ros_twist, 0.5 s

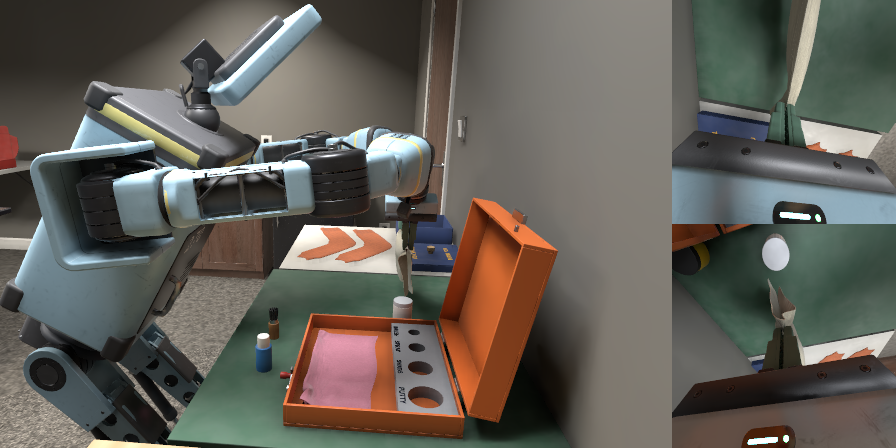R 564 67 175, 3 28 -96, -100 8 -1, 2. L 576 249 173, -1 -13 -99, -100 7 0, 2. Base. Camera 412 -912 476, -1 97 -25, 100 2 2

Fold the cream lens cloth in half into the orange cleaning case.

right_twist: {linear: {x: -0.030, y: 0.002, z: 0.066}, angular: {x: 0.00, y: 0.01, z: 0.02}}
right_gripper: {position: 0.003}
left_twist: {linear: {x: -0.034, y: 0.003, z: 0.066}, angular: {x: 0.00, y: 0.00, z: 0.03}}
left_gripper: {position: 0.000}
cmd_vel: {linear: {x: 0.000, y: 0.000}, angular: {z: 0.000}}
